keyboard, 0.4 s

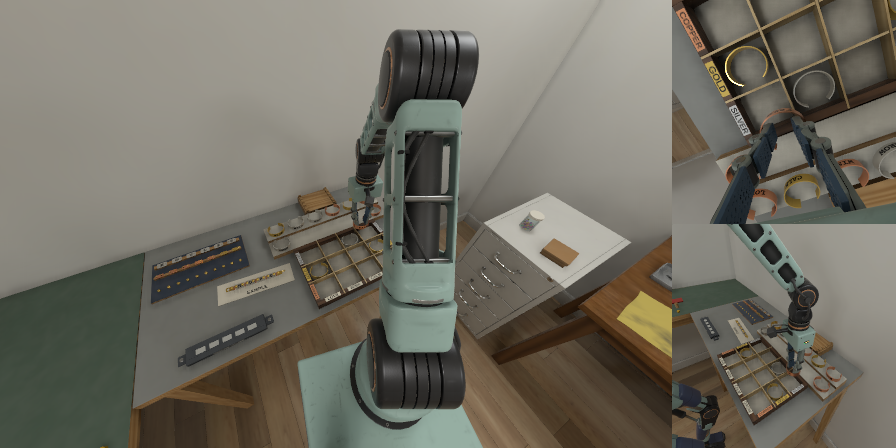R 93 609 557, 1 100 0, -95 1 -32, 34. Camera 683, 0 75 66, 100 0 0

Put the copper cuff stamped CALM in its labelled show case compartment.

> d9 f1 s90 q5 x1
